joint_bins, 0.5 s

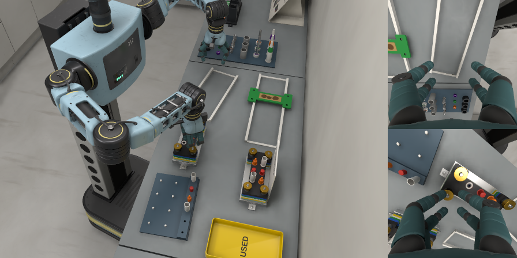R joints 92 28 -98 108 90 -83 -57, 408 -46 116, 0 1 -100, -73 68 0, 20, tips 19 -18 130, 19 18 131, -19 17 130, -19 -17 130. L joints 112 104 -104 140 -88 98 -128, 295 355 171, 0 0 -100, -96 -27 0, 67, tips 19 41 131, 19 -41 131, -19 -41 131, -19 41 131. Torso joints 730. Base. Camera 799 -768 1115, -31 58 -75, 88 47 1

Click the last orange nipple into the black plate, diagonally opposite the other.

123 168 127 103 126 129 57 51 128 128 129 128 128 128 128 129 129 128 127 128 128 128 128 128 127 127 128 154 128 128 128 128 128 128 128 128 128 128 128 128 129 128 128 128
